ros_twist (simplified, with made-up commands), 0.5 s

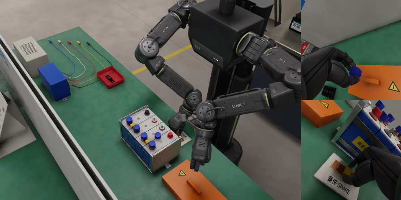R 375 111 22, 0 0 -100, 100 -1 0, 9, tips 12 23 104, 13 53 105, 5 36 59, -9 34 53, -18 33 48. L 508 345 197, 0 0 -100, -76 -65 0, 21, tips 13 -22 104, 20 -55 105, 5 -55 105, -8 -36 47, -18 -35 42. Base. Camera 959 684 1055, -42 -57 -71, -80 60 0

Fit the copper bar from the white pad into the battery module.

right_twist: {linear: {x: 0.004, y: -0.002, z: 0.172}, angular: {x: -0.02, y: -0.01, z: 0.00}}
right_gripper: {position: 0.000}
right_thumb: {thumb_x: 0.002, thumb_y: 0.002, thumb_z: -0.001}
right_index: {index_x: 0.000, index_y: -0.002, index_z: 0.000}
right_middle: {middle_x: 0.000, middle_y: 0.000, middle_z: -0.006}
right_ring: {ring_x: 0.000, ring_y: 0.000, ring_z: -0.005}
right_little: {little_x: -0.001, little_y: 0.000, little_z: -0.005}
left_twist: {linear: {x: 0.000, y: 0.000, z: 0.000}, angular: {x: 0.00, y: 0.00, z: 0.00}}
left_gripper: {position: 0.006}
left_thumb: {thumb_x: 0.000, thumb_y: 0.000, thumb_z: 0.000}
left_index: {index_x: 0.000, index_y: 0.000, index_z: 0.000}
left_middle: {middle_x: 0.000, middle_y: 0.000, middle_z: 0.000}
left_ring: {ring_x: 0.000, ring_y: 0.000, ring_z: 0.000}
left_little: {little_x: 0.000, little_y: 0.000, little_z: 0.000}
cmd_vel: {linear: {x: 0.000, y: 0.000}, angular: {z: 0.000}}
